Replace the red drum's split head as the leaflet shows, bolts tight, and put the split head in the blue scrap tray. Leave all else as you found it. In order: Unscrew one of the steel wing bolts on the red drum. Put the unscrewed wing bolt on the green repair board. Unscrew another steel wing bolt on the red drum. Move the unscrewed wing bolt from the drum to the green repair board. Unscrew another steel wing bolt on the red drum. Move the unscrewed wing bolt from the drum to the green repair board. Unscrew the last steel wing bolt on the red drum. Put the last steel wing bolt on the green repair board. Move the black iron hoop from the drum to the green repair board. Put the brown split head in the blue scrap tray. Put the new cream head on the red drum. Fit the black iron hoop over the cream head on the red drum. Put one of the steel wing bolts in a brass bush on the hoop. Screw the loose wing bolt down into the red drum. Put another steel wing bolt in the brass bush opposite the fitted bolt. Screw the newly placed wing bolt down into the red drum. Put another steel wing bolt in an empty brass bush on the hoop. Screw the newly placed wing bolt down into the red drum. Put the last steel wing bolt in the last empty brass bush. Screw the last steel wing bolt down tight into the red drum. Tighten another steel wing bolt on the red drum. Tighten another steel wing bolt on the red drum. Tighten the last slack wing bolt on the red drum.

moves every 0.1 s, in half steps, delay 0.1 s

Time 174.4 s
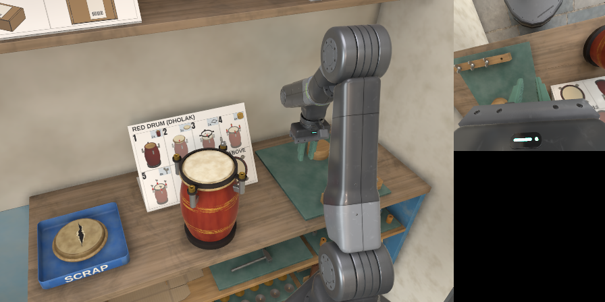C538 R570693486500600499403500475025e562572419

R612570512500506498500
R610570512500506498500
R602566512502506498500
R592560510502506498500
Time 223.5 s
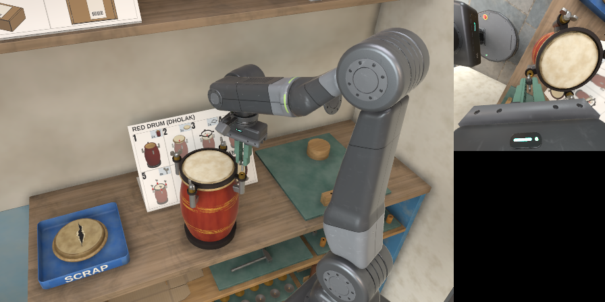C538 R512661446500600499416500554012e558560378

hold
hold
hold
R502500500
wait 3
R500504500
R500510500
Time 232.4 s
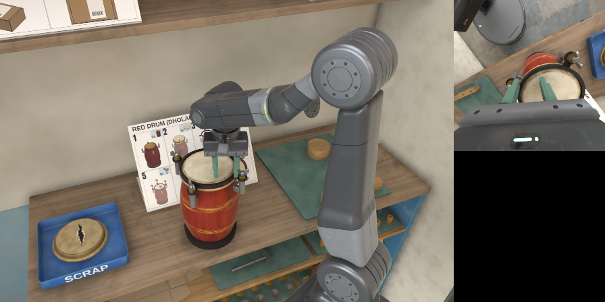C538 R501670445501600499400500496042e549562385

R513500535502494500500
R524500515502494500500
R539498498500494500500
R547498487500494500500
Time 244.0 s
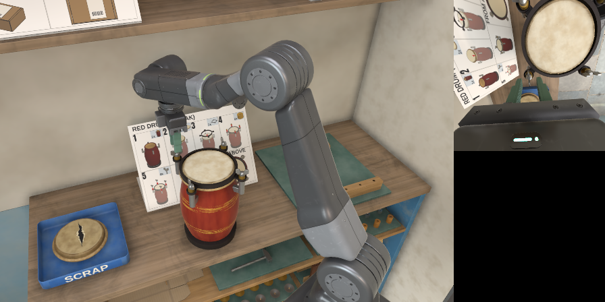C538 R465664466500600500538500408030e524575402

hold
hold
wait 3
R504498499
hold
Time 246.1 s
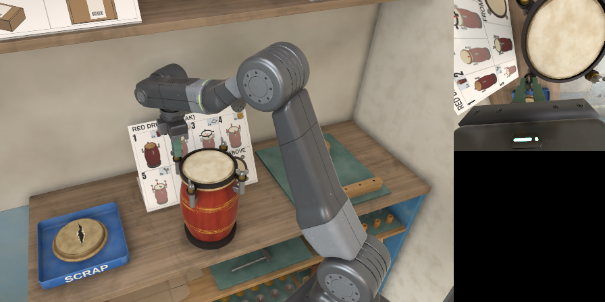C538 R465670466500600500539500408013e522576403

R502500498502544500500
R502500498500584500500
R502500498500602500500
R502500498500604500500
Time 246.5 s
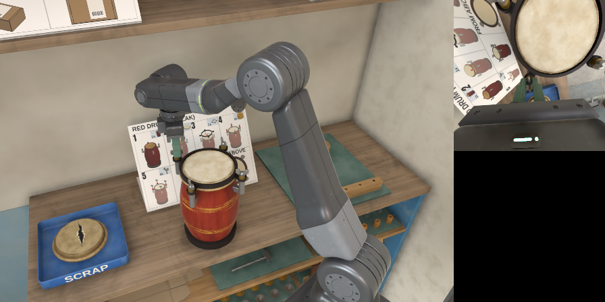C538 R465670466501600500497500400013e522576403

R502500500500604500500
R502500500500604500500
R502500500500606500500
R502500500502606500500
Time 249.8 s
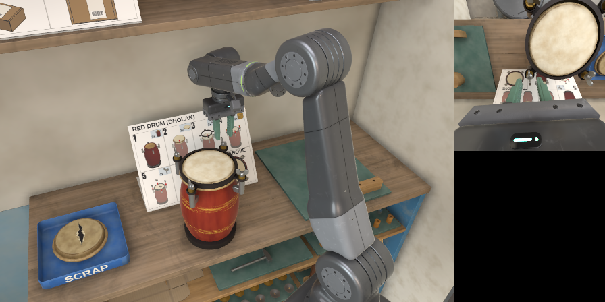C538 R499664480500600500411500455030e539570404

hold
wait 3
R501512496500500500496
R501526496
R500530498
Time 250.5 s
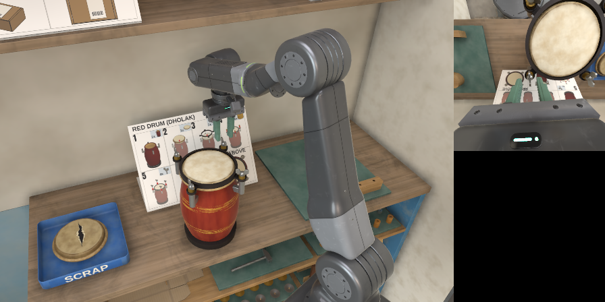C538 R499667479500600500411500455027e539570405

R503522496
R502512498
R500504498500500500492
hold
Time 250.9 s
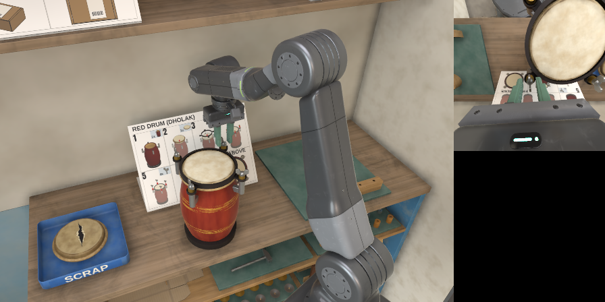C538 R499670479500600500411500455018e538571406

R500500498500500500492
R502498498
R502498498500500500495
hold
R502498498500508500495
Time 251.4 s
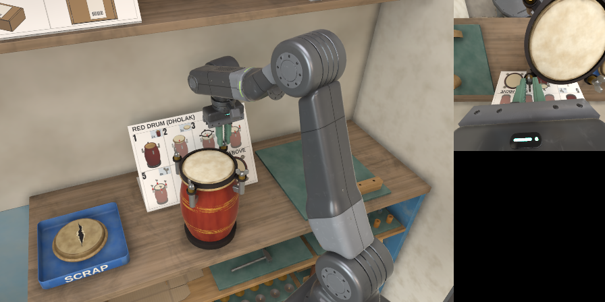C538 R499670479500600500411500455013e538571406

R502498498500544500500
R502498498500584500500
R502498498500604500500
R502498498500606498500
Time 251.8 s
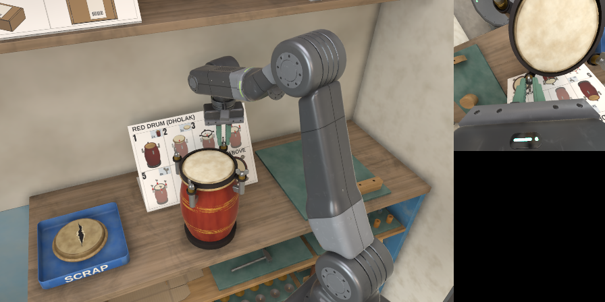C538 R499671479500600500400500506013e538571406

R502498498500606498500
R502498498500606500500
R502498498500608500500
R502498498500608500500
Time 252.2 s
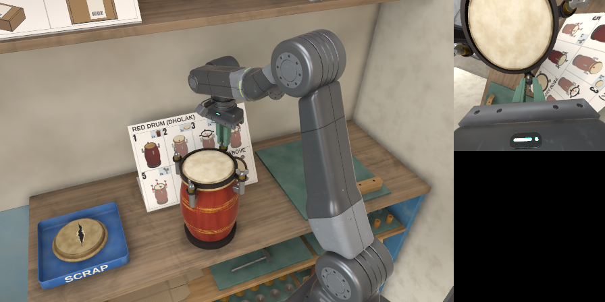C538 R499670479500600499435501576013e538571406

R500498498500606500500
R500498498500600500500
R500498498500564498500
hold
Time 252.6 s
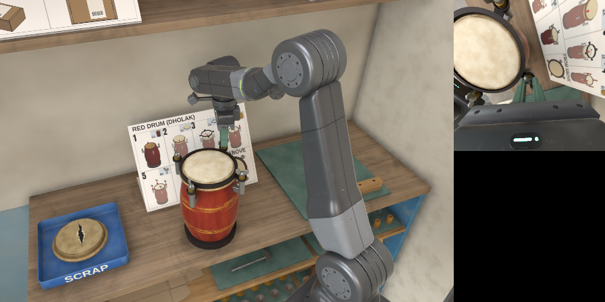C538 R499670479500600499495501600013e538571406

R500498498502506500500
hold
hold
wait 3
R498498498
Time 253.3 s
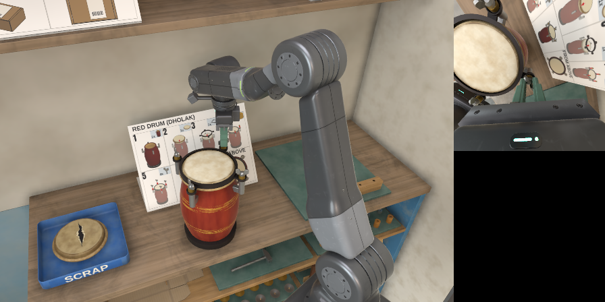C538 R499670479500600499497501600013e538571406

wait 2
R498498498500520500500
R498498498500538500500
R498498498502530500500
hold
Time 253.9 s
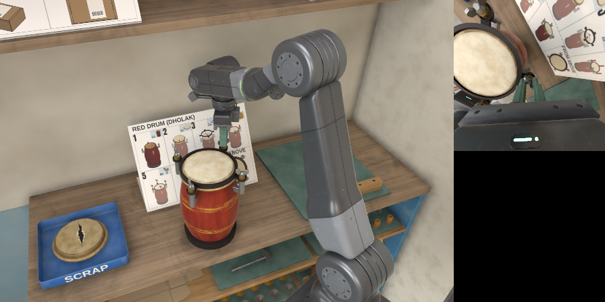C538 R499670479500600499512501599013e538571406

hold
R498498498500506500516
hold
hold
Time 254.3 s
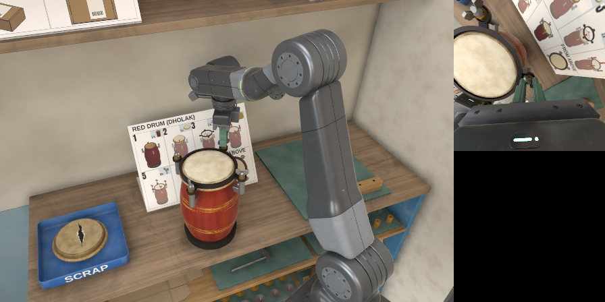C538 R499670479500600499514501599022e538571406

hold
R502496498
R503484496
R503470496
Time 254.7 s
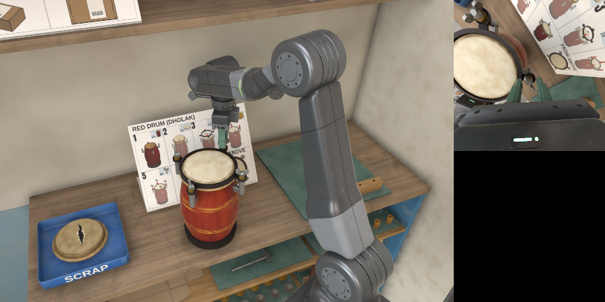C538 R499669479500600499515501599029e538570406

R500466498
R500472498500496500500
R496484489500486500500
R491494476500470500500
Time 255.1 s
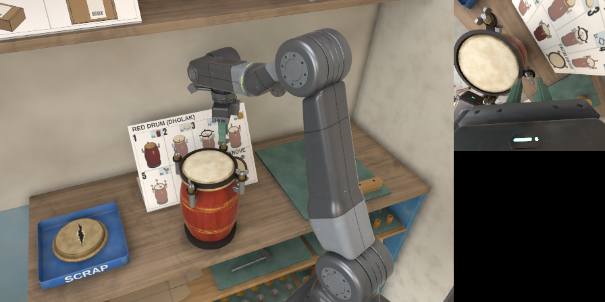C538 R498664479500600499511501599029e539569403

R482498456500448500500
R477498442500428500500
R474498438500420500500
R474500438500418500500
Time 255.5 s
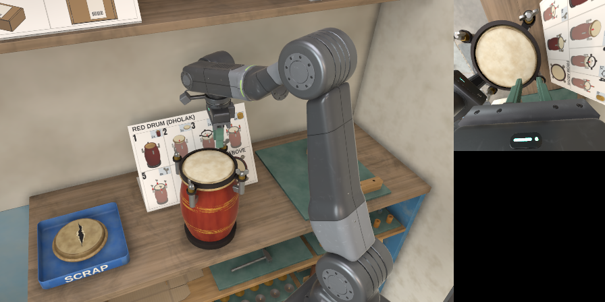C538 R494664468500600500462501593029e540567397

R474500438500418500500
R474500436500418502500
R474500436500418502500
R474498436500416500500
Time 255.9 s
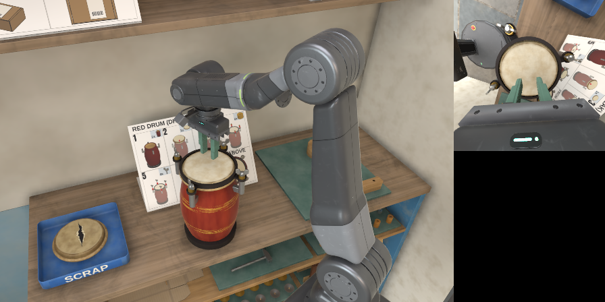C538 R488664454500600500415500553029e541565390

R472498435498416500500
R474500438498418500500
R477500442500424500500
R478500447500432500500
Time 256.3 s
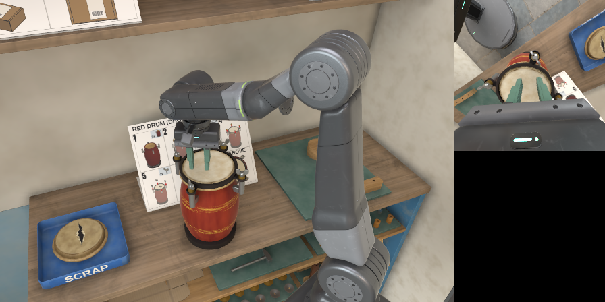C538 R482664441501600500400501494029e542564384

R482498456500442500500
R486500467498454500500
R490500478498470502500
R495500487500484502500
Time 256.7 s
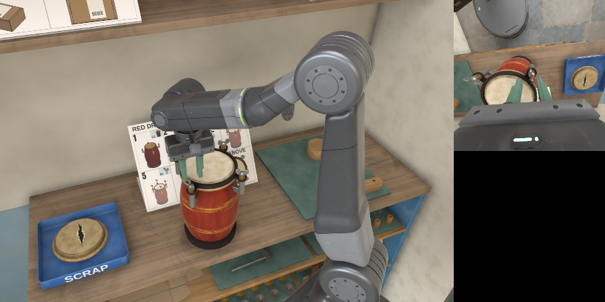C538 R478664433501600500408501460029e543563381

R499498494500492500500
hold
hold
hold
hold
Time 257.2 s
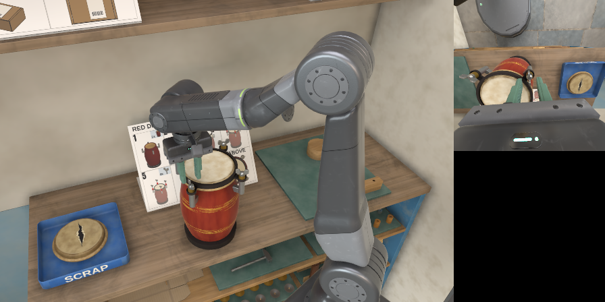C538 R478664432501600500410501457029e543563381

hold
hold
R504500501
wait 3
R500512500500500500496
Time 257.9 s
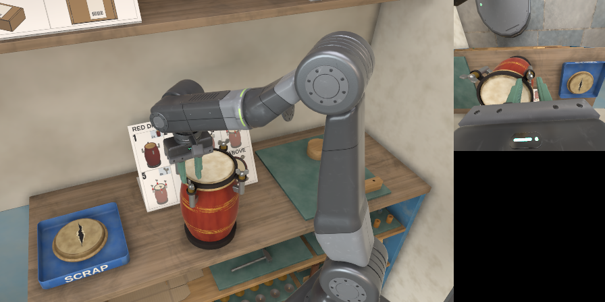C538 R478664432501600500410501457029e543563381

R500526500
R502530500
R502524498
R502512498
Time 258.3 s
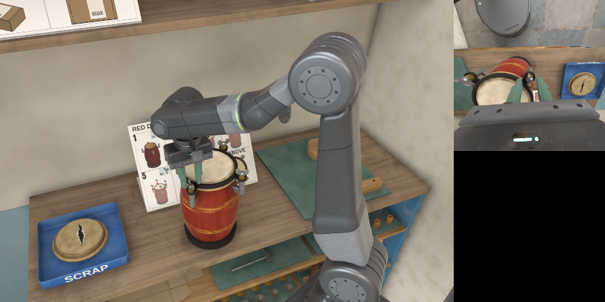C538 R478670432501600500410501457025e540564383

R500504498500500502492
hold
R502500500500500500493
hold
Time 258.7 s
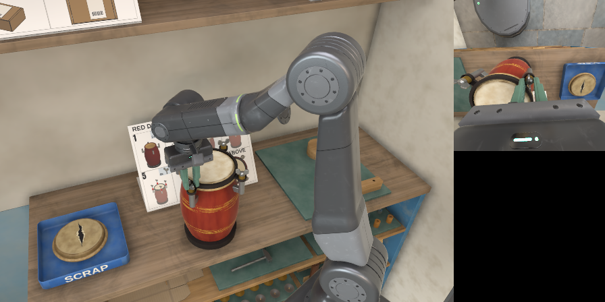C538 R478670432500600500410500457013e540564383

R504498501500500500495
hold
R504498501500508500495
R504498501500544500500
R502498500500584500500
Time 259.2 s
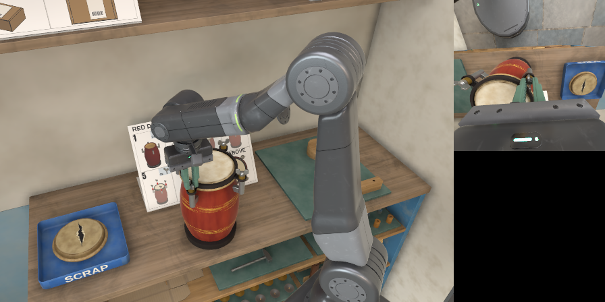C538 R478671432500600499405500470013e540564383

R502498500500604500500
R502498500500606498500
R502498500500606498500
R502498500502606500500
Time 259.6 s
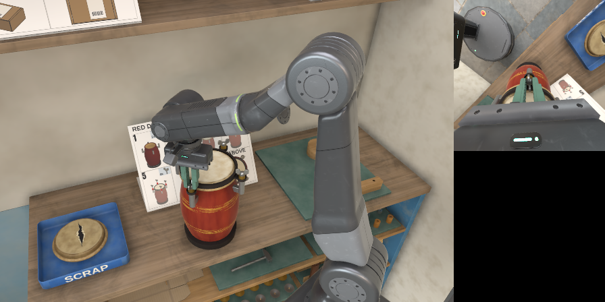C538 R478671432501600499411501546013e540564383

R502498500502606500500
R502498500500606500500
R500498500500608500500
R500500500500600500500
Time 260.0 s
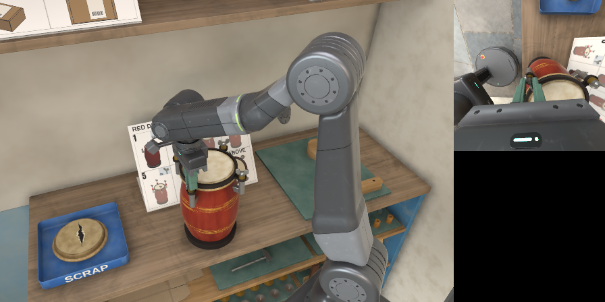C538 R478670432500600499471501596013e540564383

R500500500502562500500
R500500500502524500500
hold
hold
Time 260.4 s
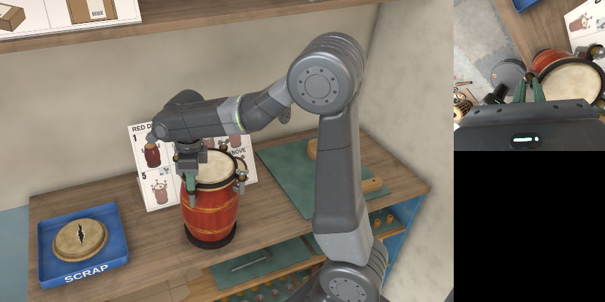C538 R478670432500600499497501600013e540564383

R500500500500504500528
hold
hold
hold
hold
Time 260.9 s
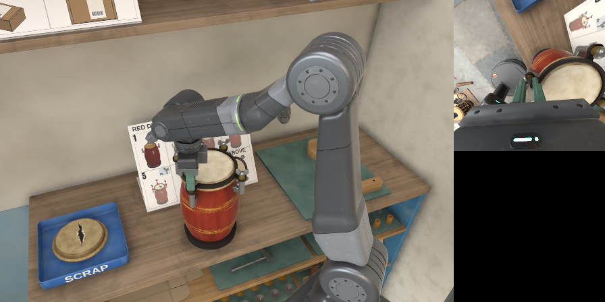C538 R478670432500600499498501600026e540564383

R502498500
R504498501502492500500
R502498498500456500500
R502500498500418500500
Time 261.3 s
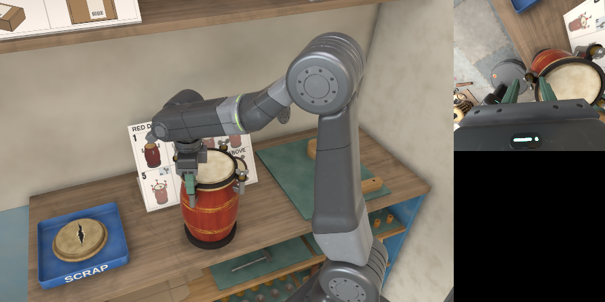C538 R478670433500600500492500600041e540564383

R502500500500400500500
R502498498500396500500
R502498498500396500500
R502500498500396500500
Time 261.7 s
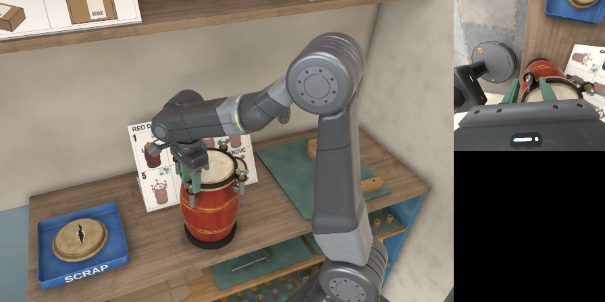C538 R478670432501600500426500568041e540564383

R500500500498396500500
R500498500498396500500
R502498500500396502500
R502498498500396502500
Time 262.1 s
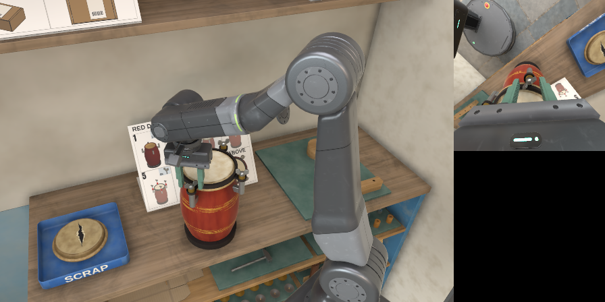C538 R478670432501600500400501496041e540564383

R502500498500396500500
R502500500500396500500
R502500500500396500500
R502498498500396500500
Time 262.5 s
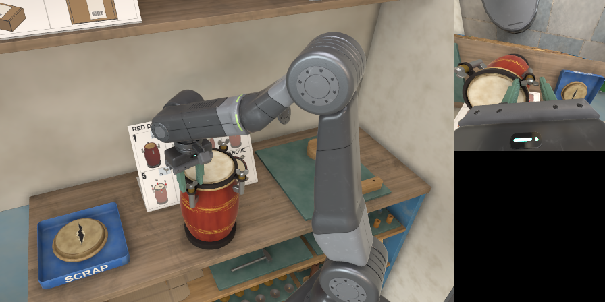C538 R478671433500600500432500426041e540564383

R502498498500396500500
R502498498500404500492
R500500500500440500500
hold
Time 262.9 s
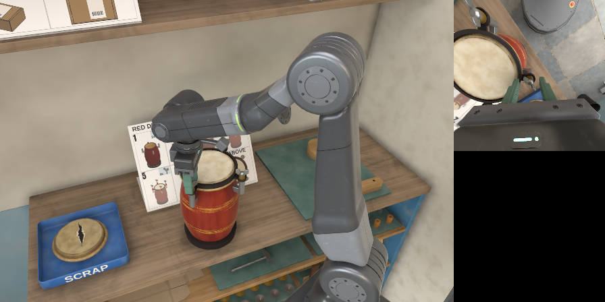C538 R478670432500600500498500400041e540564383

hold
R502498498500500500492
hold
R502498498502500500492
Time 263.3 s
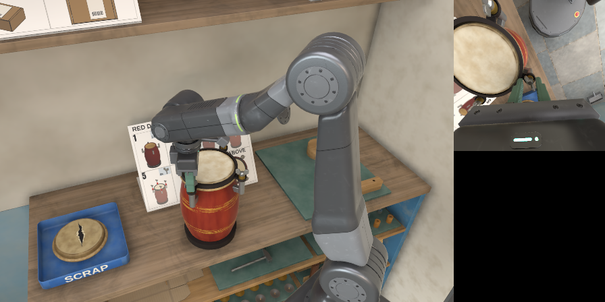C538 R478670432500600500502500400025e540564383

hold
R502500500500500500493
R502500500
R502500500500500500494
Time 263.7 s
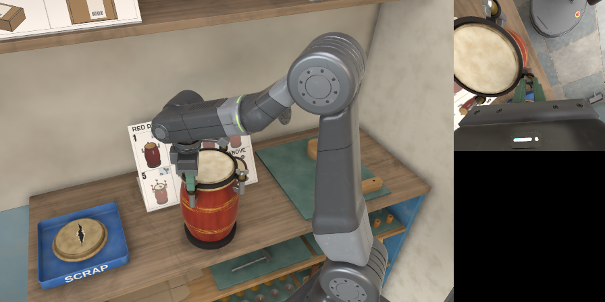C538 R478670432500600500502500400014e540564383

hold
R502500500500506500500
R502500500500526500500
R502500500500548500500
R502500500500558500500
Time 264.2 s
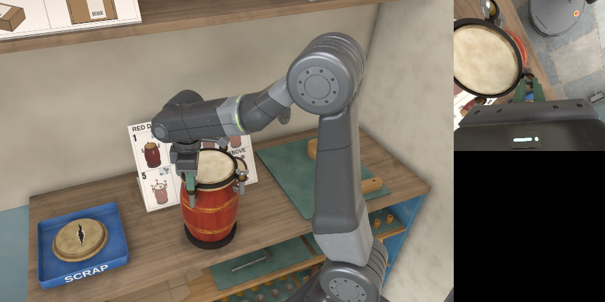C538 R478670432501600500491500400013e540564383

R502500500502556500500
R502500500502538500500
hold
hold
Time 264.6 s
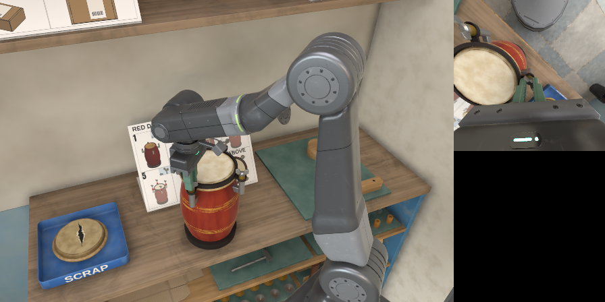C538 R478670432501600500462500407014e540564383

R502500500500506500516
hold
hold
hold
hold
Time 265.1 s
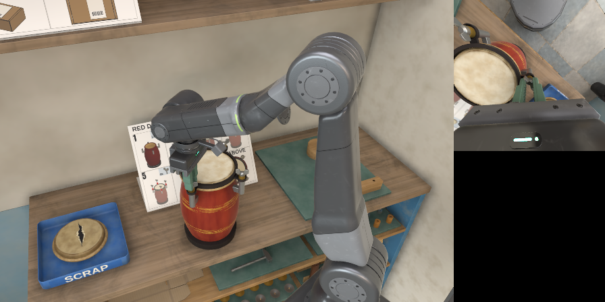C538 R478670432501600500462500408024e540564383

hold
R502496500
R502484500
R502470500
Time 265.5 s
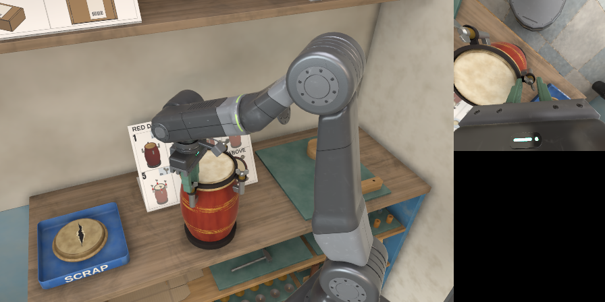C538 R478670432501600500460500408030e540564382

R500466498
R505470497
R515476495
R530480492500502500512
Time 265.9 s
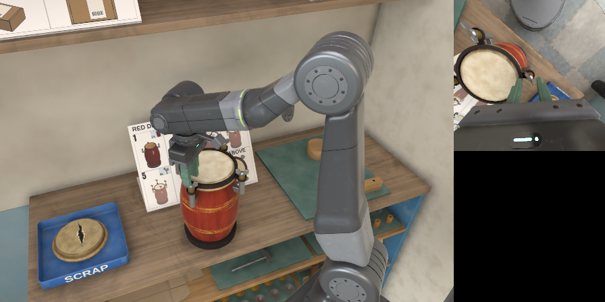C538 R479664432501600500460500408030e544563381

R560482484500506500500
R589482475500508500524
R602480470500508500500
R602482470500508500533
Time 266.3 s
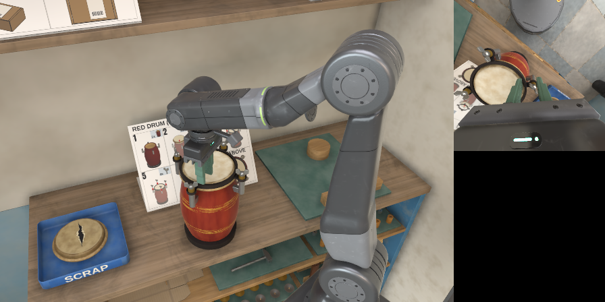C538 R493660428500600500456500410038e559560373

R597486473500510500500
R587486475500508500505
R571488480500506498500
R554492484500504498500
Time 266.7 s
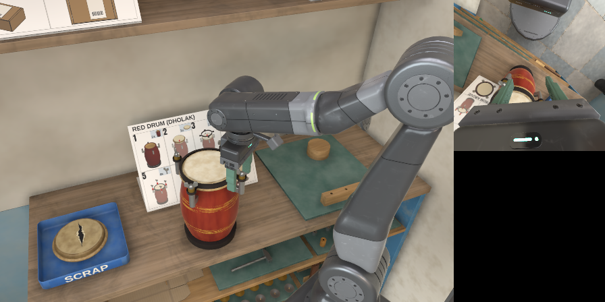C538 R513656423499600500451500413068e576559363

R537494489498504498500
R522496494
R509498498
R502500500500500500503
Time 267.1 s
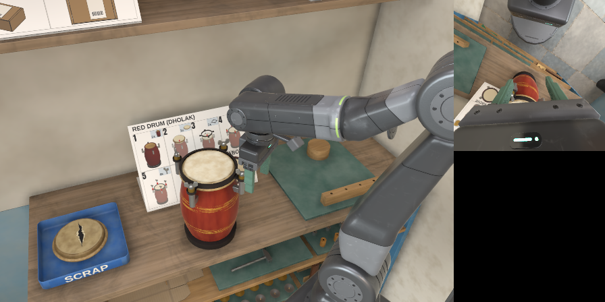C538 R520655421500600500449500414068e580560360

R500500500
hold
hold
hold
